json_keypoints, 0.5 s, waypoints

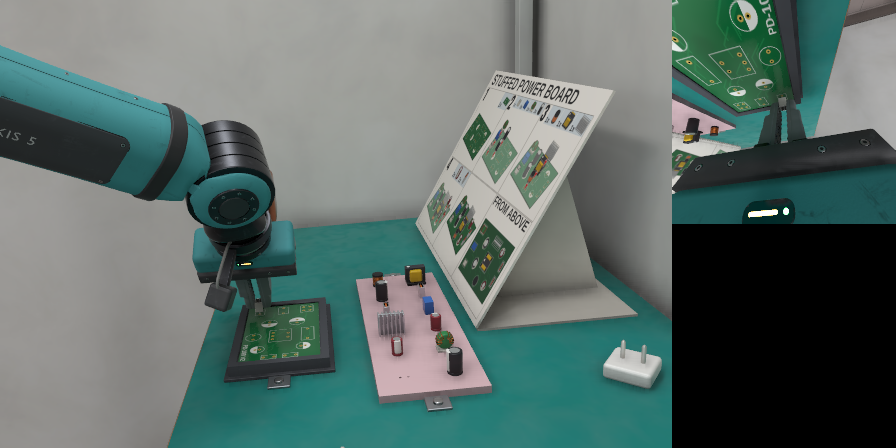R 619 219 38, 21 52 -83, -92 39 0, 9. Camera 430 -477 344, 38 88 -29, 90 -42 -8
{"arm": {"points": [593.8, 156.4, 137.3, 632.8, 213.0, 37.9, 605.9, 224.3, 38.0]}}

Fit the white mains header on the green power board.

{"arm": {"points": [593.5, 156.7, 132.5, 631.3, 213.8, 33.1, 606.7, 224.0, 33.2]}}
